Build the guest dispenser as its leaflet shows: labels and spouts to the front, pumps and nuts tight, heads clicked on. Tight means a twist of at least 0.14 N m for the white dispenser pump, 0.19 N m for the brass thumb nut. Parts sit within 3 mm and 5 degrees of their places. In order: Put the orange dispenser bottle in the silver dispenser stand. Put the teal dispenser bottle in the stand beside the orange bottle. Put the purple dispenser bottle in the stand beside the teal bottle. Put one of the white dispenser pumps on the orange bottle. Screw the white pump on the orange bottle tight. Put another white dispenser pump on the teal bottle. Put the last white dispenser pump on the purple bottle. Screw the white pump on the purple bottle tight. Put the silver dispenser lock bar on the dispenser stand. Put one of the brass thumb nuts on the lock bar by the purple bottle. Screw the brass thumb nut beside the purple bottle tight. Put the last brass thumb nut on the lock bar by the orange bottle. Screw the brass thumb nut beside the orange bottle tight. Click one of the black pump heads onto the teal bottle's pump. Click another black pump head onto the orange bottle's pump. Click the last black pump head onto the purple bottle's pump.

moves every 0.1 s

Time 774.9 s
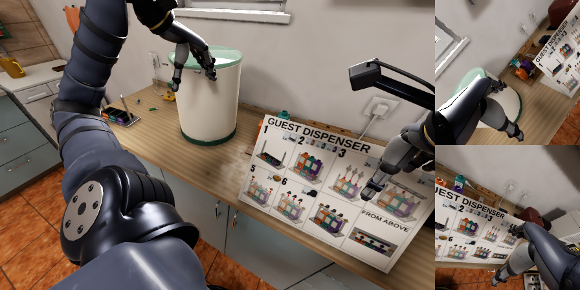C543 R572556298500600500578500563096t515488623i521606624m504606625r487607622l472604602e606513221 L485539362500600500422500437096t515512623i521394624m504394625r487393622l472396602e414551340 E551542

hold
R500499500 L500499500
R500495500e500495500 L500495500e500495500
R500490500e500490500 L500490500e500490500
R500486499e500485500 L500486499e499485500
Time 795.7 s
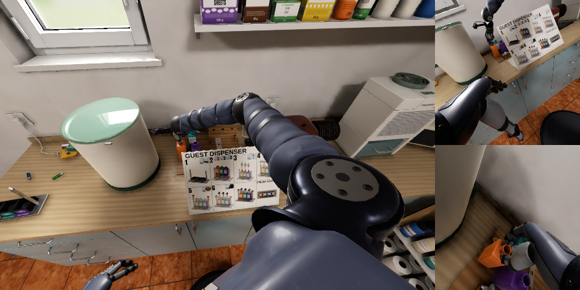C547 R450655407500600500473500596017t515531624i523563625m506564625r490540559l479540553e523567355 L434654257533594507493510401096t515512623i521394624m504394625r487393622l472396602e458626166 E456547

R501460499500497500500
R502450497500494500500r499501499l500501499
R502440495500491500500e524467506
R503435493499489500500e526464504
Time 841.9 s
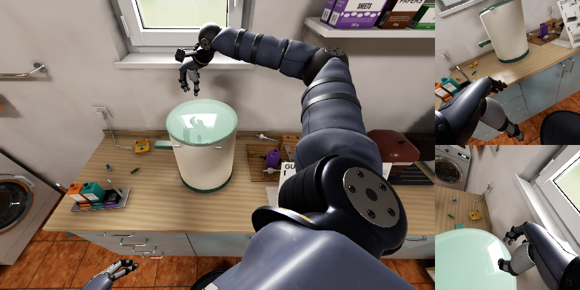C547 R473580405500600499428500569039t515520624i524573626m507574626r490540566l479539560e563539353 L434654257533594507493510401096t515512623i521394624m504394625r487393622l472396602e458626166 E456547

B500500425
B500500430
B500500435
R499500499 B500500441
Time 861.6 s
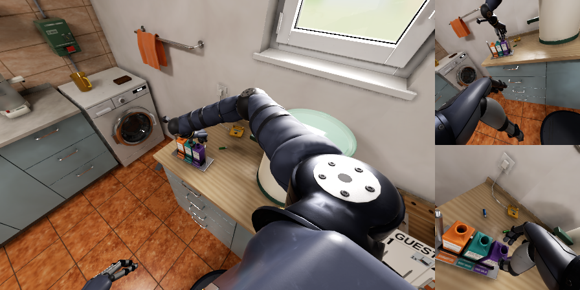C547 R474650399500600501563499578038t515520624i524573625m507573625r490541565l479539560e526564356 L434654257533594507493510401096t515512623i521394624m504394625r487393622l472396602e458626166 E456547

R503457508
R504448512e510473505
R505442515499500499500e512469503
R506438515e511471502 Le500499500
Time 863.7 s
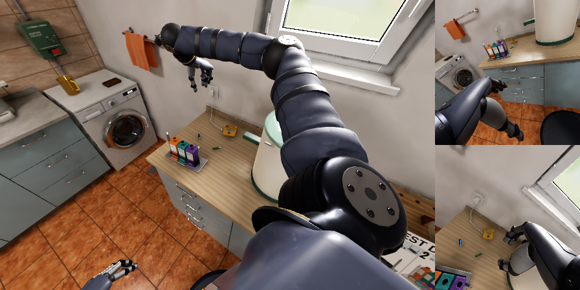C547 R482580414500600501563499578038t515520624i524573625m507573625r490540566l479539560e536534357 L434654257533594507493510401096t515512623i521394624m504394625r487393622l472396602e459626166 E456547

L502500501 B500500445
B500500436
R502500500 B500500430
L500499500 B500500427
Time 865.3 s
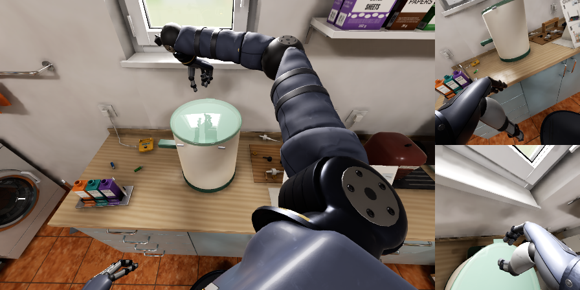C547 R482580414500600501563499578038t515520624i524573625m507573625r490540566l479539560e538534357 L434654257533594507493510401096t515512623i521394624m504394625r487393622l472396602e458626166 E456547

hold
hold
hold
Rt500497501i499504501m499497498
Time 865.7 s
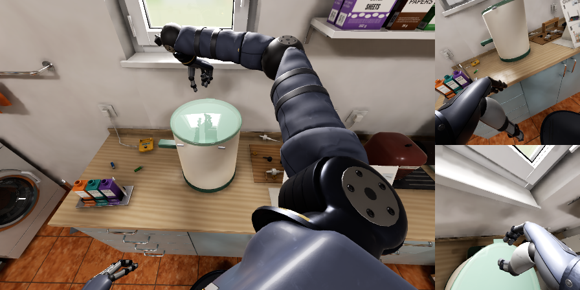C547 R482580413500600501563499578038t515520624i524573625m507573625r490540566l479539560e538534357 L434654257533594507493510401096t515512623i521394624m504394625r487393622l472396602e458626166 E456547

Rt500488502i497514502m498484488
Rt500477501i496523501m499473470
Rt500474498i493526497m500475461
Rt500480497i494518496m501488465
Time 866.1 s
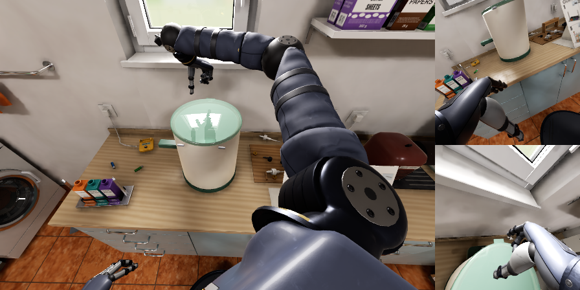C547 R482580414500600501563499578062t515495625i518600625m505544589r490540566l479539560e538534357 L434654257533594507493510401096t515512623i521394624m504394625r487393622l472396602e458626166 E456547

Rm501498484
Rm501499494
Rm500500496
Rm500500496
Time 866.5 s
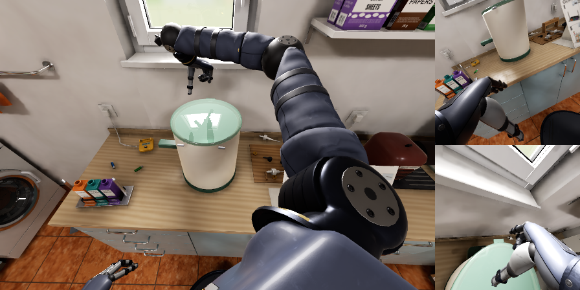C547 R482580414500600501563499578071t515488623i515606624m506543577r490540566l479539560e538534357 L434654257533594507493510401096t515512623i521394624m504394625r487393622l472396602e458626166 E456547

hold
hold
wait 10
R509504494501500501500t501512502i500487502
R519509487502500503500t501516502i500482502
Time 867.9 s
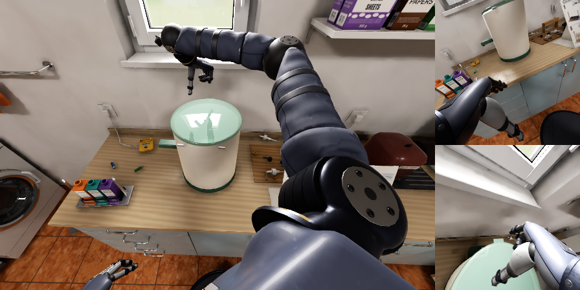C547 R483581412500600501563499578067t515491624i515602625m506543575r490540566l479539560e540535357 L434654257533594507493510401096t515512623i521394624m504394625r487393622l472396602e458626166 E456547

R532513480504500505500t500514501i500485501
R542515473505500506500t500510500i500489500
R552515468506500508500t500510500i500489500
R557514465507500509500t500511500i500490500
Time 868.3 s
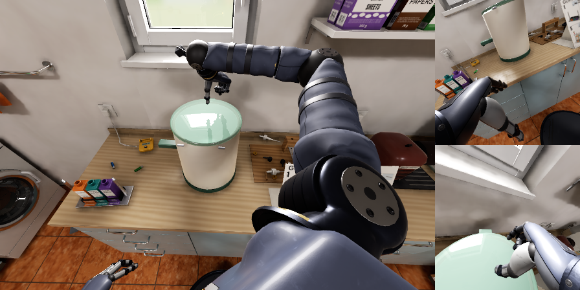C547 R500587402490599509563499578040t515508625i515583626m506543575r490540566l479539560e565541352 L434654257533594507493510401096t515512623i521394624m504394625r487393622l472396602e458626166 E456547

R560511465507500509500t500509500i500496500
R561507466506499509500t500500499i500497500
R562504467503496507500t500505499i500491499m500500498r500500498l500501499
R561501470500493503500t500499500i500498500m500500499r500501500l500501500e559528434
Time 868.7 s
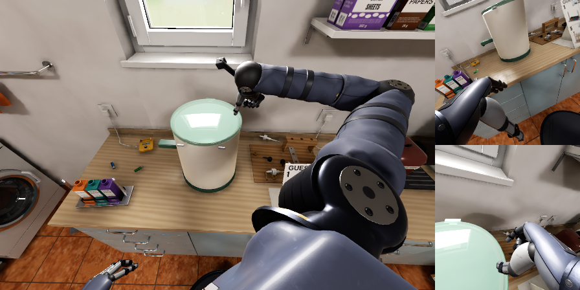C547 R526591388477596518561500579030t515515624i515575625m506543574r490540566l479539559e597551332 L434654257533594507493510401096t515512623i521394624m504394625r487393622l472396602e458626166 E456547

R557498476495488498500t500508499i500494499m500500499r500500499l500500499e544527438
R551499481490484494500t500501500i500504500m500500501r500500501l500500501e528522449
R545500486486481488500
R539502491485478483500
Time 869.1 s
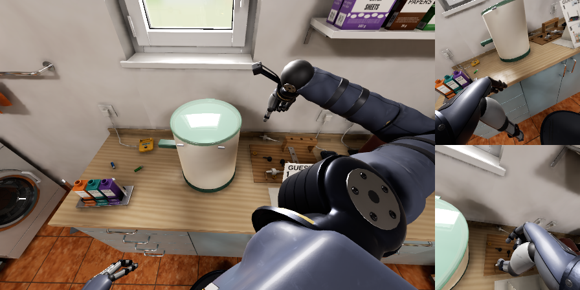C547 R549590378483599501542506591026t515518624i515575625m506543574r490540566l478539560e611560310 L434654257533594507493510401096t515512623i521394624m504394625r487393622l472396602e457626167 E456547

R534507495484477477500t500498500
R530512497485476473500t500499500
R523520499487476470500e496489512
R519529500490477469500
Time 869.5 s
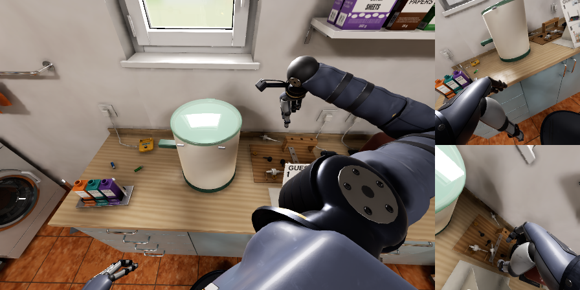C547 R564595375525595480512517598028t515517624i515576625m506543574r490540566l478539560e611555310 L434654257533594507493510401096t515512623i521394624m504394625r487393622l472396602e458626166 E456547

R514542502493479468500
R511554503495481468500
R509563503498484473500
R506568503500488479500
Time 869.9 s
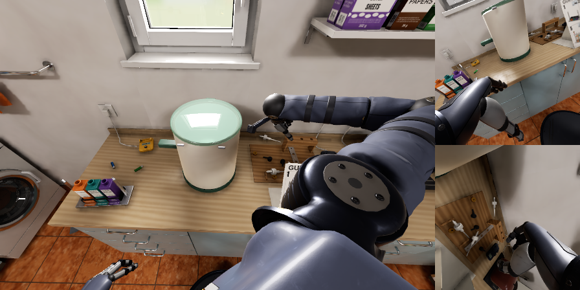C547 R572617377569571486494524597028t515517624i515576625m506543574r490540566l478539560e606550321 L434654257533594507493510401096t515512623i521394624m504394625r487393622l472396602e458626166 E456547

R505570503501493486500
R503570503501497491500
R502568503501499494500
R501566502501499497500
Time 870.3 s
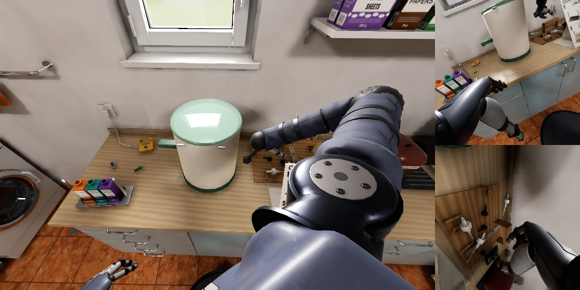C547 R574643378581559491492525596028t515517624i515576625m506543574r490540566l478539560e590555338 L434654257533594507493510401096t515512623i521394624m504394625r487393622l472396602e458626166 E456547

R501560500501499499500
R500551500501500499500
R500539500
R499528499
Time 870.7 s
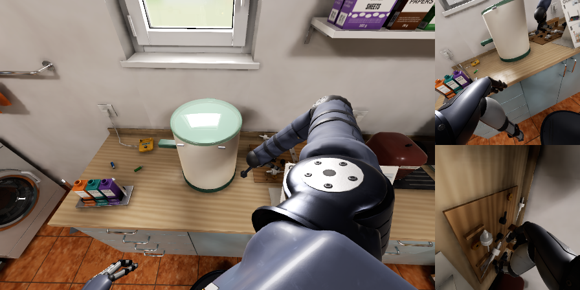C547 R574668379583556492492525597028t515517624i515576625m506543574r490540566l478539560e575566346 L434654257533594507493510401096t515512623i521394624m504394625r487393622l472396602e458626166 E456547

R500515499
hold
hold
hold
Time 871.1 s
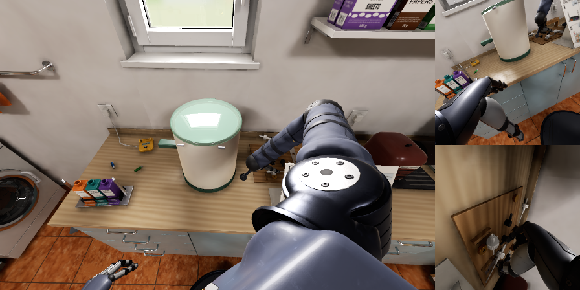C547 R574673379582556492492524597028t515517624i515576625m506543574r490540566l478539560e573568347 L434654257533594507493510401096t515512623i521394624m504394625r487393622l472396602e458626166 E456547

hold
hold
hold
R500505500500500503500
R500510500500500506500
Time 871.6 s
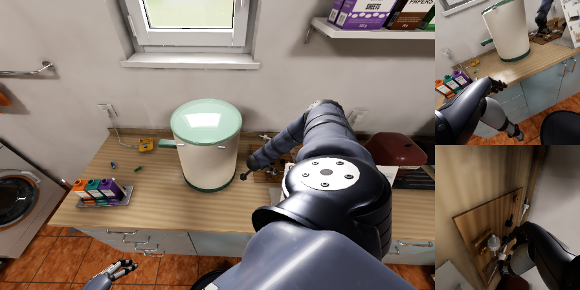C547 R574675379581559492492524597028t515517624i515576625m506543574r490540566l478539560e574568347 L434654257533594507493510401096t515512623i521394624m504394625r487393622l472396602e458626166 E456547

R502514501499500508500
R502516501499500509500
R501515500
R500512500
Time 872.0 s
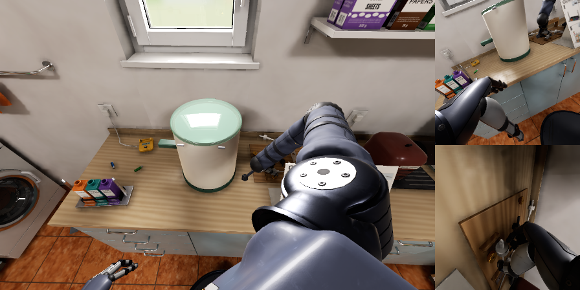C547 R574682379575566492489524596028t515517624i515576625m506543574r490540566l478539560e574570346 L434654257533594507493510401096t515512623i521394624m504394625r487393622l472396602e458626166 E456547

R499507500
hold
hold
hold
hold
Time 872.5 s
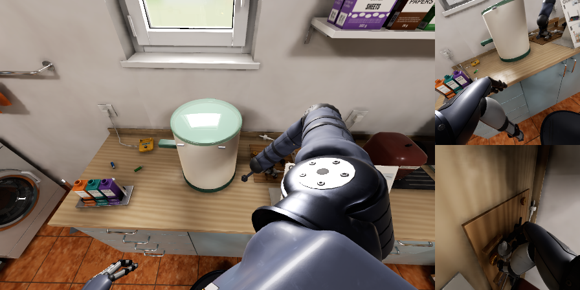C547 R574683379575566492489524596028t515517624i515576625m506543574r490540566l478539560e573571346 L434654257533594507493510401096t515512623i521394624m504394625r487393622l472396602e458626166 E456547

hold
Rt500504500i500496500
Rt500512500i500489500
Rt500502500i500499500
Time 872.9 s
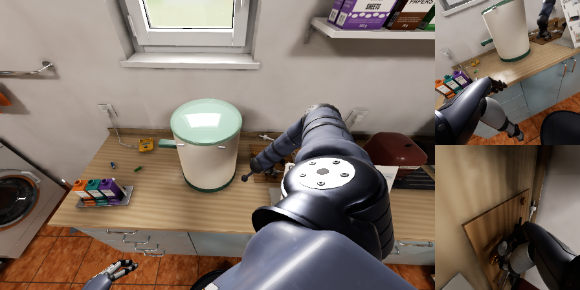C547 R574683379575566492489524596018t515524624i515570625m506543574r490540566l478539560e573571346 L434654257533594507493510401096t515512623i521394624m504394625r487393622l472396602e458626166 E456547

Rt500506499i500495499m500500499r500500499l501500499
Rt501510498i501490498m500500497r500500497l501500497
Rt501514497i501486497
Rm500500497r500500497l501500497
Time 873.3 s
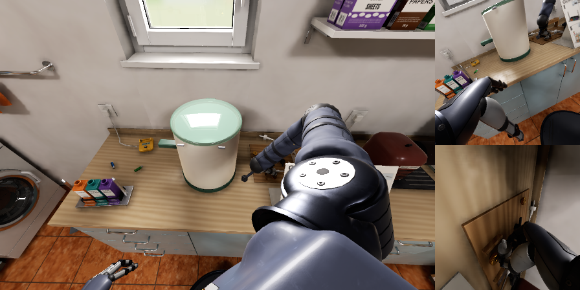C547 R574683379575566492489524596015t515526624i515568625m506543571r490540564l479539558e573571346 L434654257533594507493510401096t515512623i521394624m504394625r487393622l472396602e458626166 E456547

Rm500500497r500500497l501500497
Rm500500497
Rm500500497r500500497l500500498
Rm500500497l500500498
R500498500m500500497r500501497l500500498
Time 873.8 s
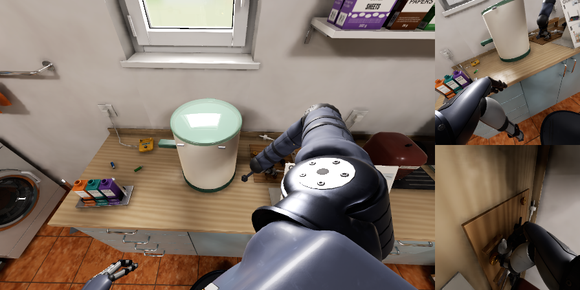C547 R574683379575566492489524596015t515526624i515568625m506543567r490540560l479539554e573571346 L434654257533594507493510401096t515512623i521394624m504394625r487393622l472396602e458626166 E456547

R500487500
R500474500500500501500m500501498r500501498l500501498
R501460499500500502500
R501449499500501502500
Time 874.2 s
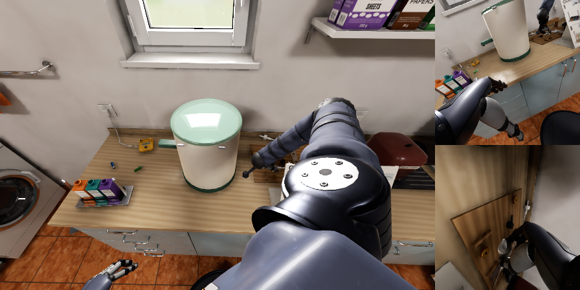C547 R574675379574567492489524596015t515526624i515568625m506544564r490541557l479540552e581564344 L434654257533594507493510401096t515512623i521394624m504394625r487393622l472396602e458626166 E456547

R500439499500501504500m500501498r499501499l500501499
R499433499500502505500
R498431500500503506500
R496431500501503508500t500511498r500502499l500501500
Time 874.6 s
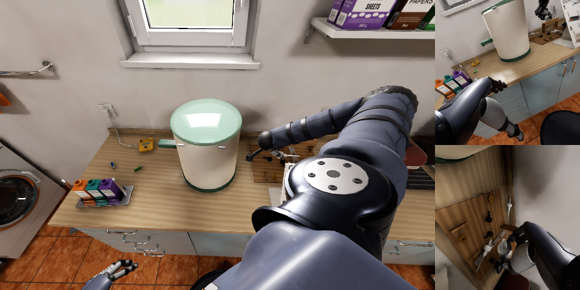C547 R574648379569571491490523597016t515526624i515568625m506545562r490542556l478541551e598550331 L434654257533594507493510401096t515512623i521394624m504394625r487393622l472396602e458626166 E456547

R493431501501503509500e530486463
R489431502500503510500
R483433504501504512500
R478435506501505514500
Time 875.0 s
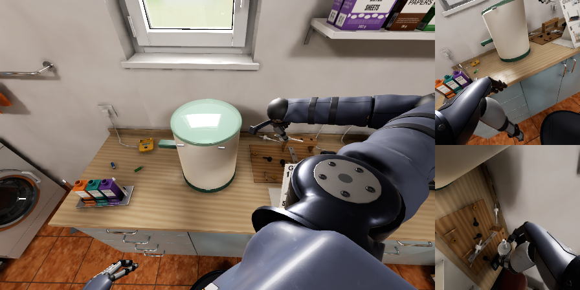C547 R568615380555583489491519598016t515526624i515568625m506545562r490543556l478542551e608546317 L434654257533594507493510401096t515512623i521394624m504394625r487393622l472396602e458626167 E456547

R470439508501505516500
R463444511501506517500
R457450513502506517500
R452456515502506518500
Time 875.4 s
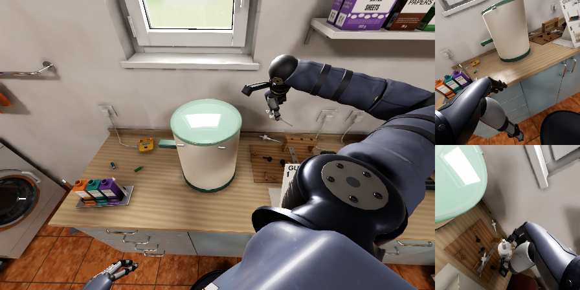C547 R552591384532594488495514599016t514526624i515568625m506545562r490543556l478542551e606548321 L434654257533594507493510401096t515512623i521394624m504394625r487393622l472396602e458626166 E456547

R448462516502507518500
R444467517502507518500
R442472518502506518500
R442475518502506518500
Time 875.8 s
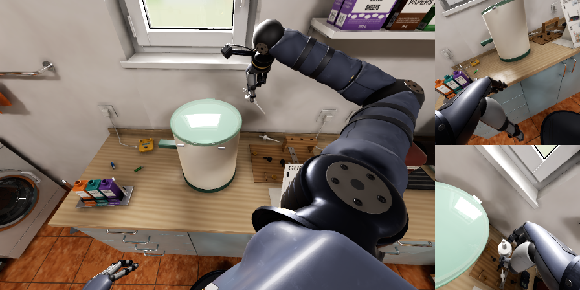C547 R527576391504599489501511599016t514526624i515568625m506545562r490543556l478542551e594548335 L434654257533594507493510401096t515512623i521394624m504394625r487393622l472396602e458626166 E456547

R442477519503506517500
R444478518503505516500
R451480516502505514500e470494519
R459484514501504511500e473493516
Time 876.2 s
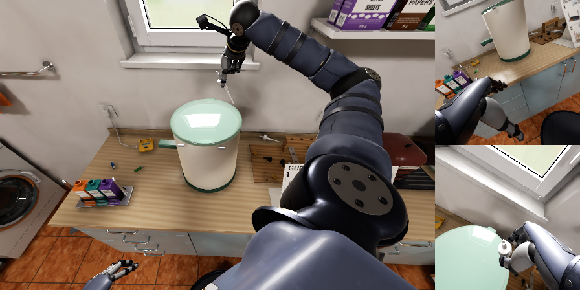C547 R502567399479598492507509599016t514526624i515568625m506545562r490543556l478542551e580546346 L434654257533594507493510401096t515512623i521394624m504394625r487393622l472396602e458626166 E456547

R470491510501502507500e480496511
R480499506501501504500
R491501503
hold
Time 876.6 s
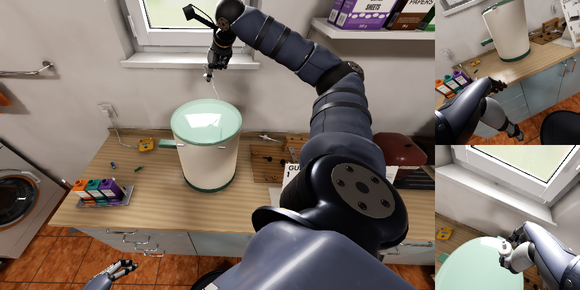C547 R492564402473596494509509599016t514526624i515568625m506545562r490543556l478542551e573545350 L434654257533594507493510401096t515512623i521394624m504394625r487393622l472396602e458626166 E456547

hold
hold
hold
hold
B500500503
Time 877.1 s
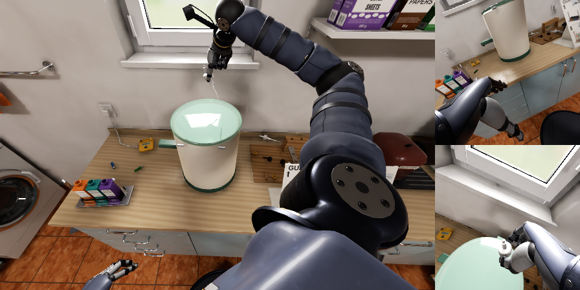C547 R492564402472596494509509599016t514526624i515568625m506545562r490543556l478542551e573545350 L434654257533594507493510401096t515512623i521394624m504394625r487393622l472396602e458626166 E456547

R500500500 B500500511
B500500523
R498500499 L499500499 B500500536
R497500499 B500500547
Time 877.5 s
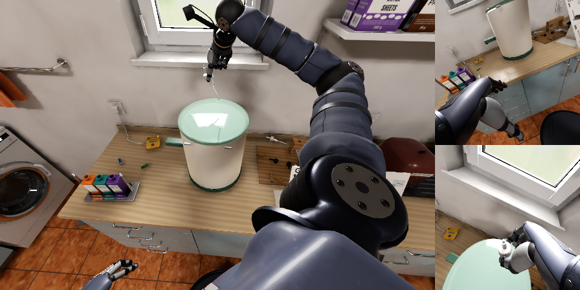C547 R492565402472596494509509599016t514526624i515568625m506545562r490543556l478542551e572545349 L434654257533594507493510401096t515512623i521394624m504394625r487393622l472396602e457626166 E456547

B500500556
R498500499 B500500564
L500500499 B500500570
R499499500 B500500574
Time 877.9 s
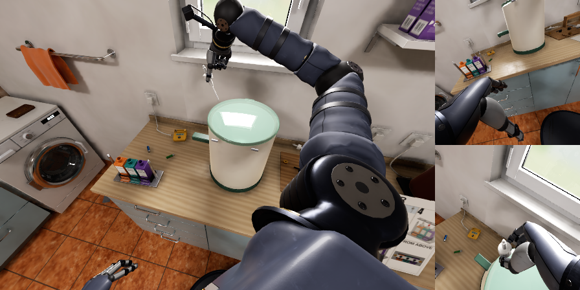C547 R492565402472596494509509599016t514526624i515568625m506545562r490543556l478542551e573545349 L434654257533594507493510401096t515512623i521394624m504394625r487393622l472396602e458626166 E456547

R499499500 B500500576
B500500576
B500500574
B500500570
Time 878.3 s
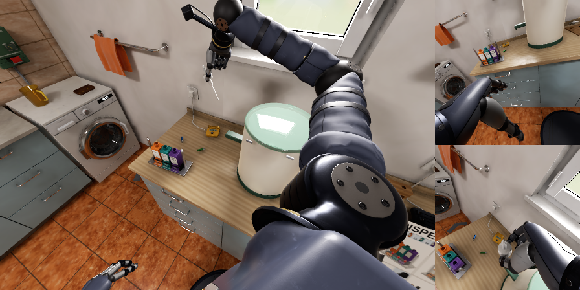C547 R491565402473596494509509599016t514526624i515568625m506545562r490543556l478542551e572545350 L434654257533594507493510401096t515512623i521394624m504394625r487393622l472396602e458626166 E456547

B500500564
B500500556
B500500547
R502500500 B500500536
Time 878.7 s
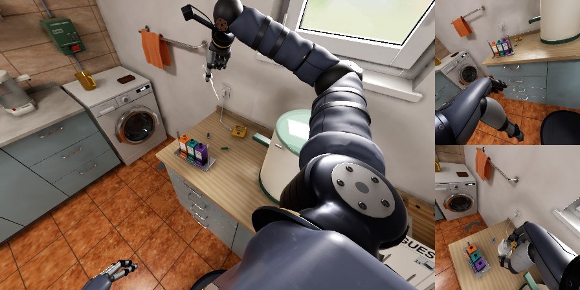C547 R491565402473596494509509599016t514526624i515568625m506545562r490543556l478542551e572545350 L434654257533594507493510401096t515512623i521394624m504394625r487393622l472396602e458626166 E456547

B500500525
R502500500 L501500501 B500500512
R503500500
hold
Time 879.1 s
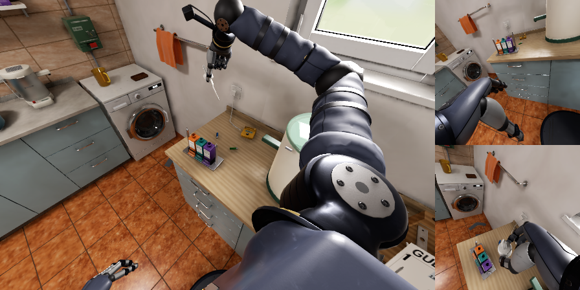C547 R492565402473596494509509599016t514526624i515568625m506545562r490543556l478542551e573545350 L434654257533594507493510401096t515512623i521394624m504394625r487393622l472396602e458626166 E456547

hold
hold
hold
R497506501500501501500
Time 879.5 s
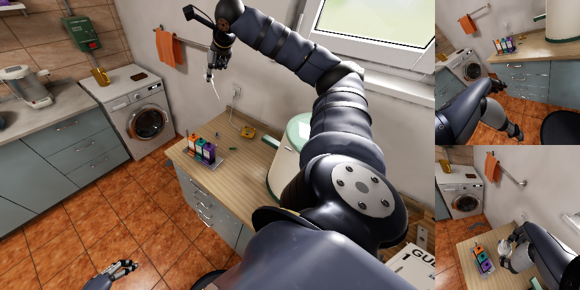C547 R492565402472596494509509599016t514526624i515568625m506545562r490543556l478542551e573545349 L434654257533594507493510401096t515512623i521394624m504394625r487393622l472396602e458626166 E456547

R494513503501502503500
R490523506502504505500
R487531508502506507500
R483541510502508509500
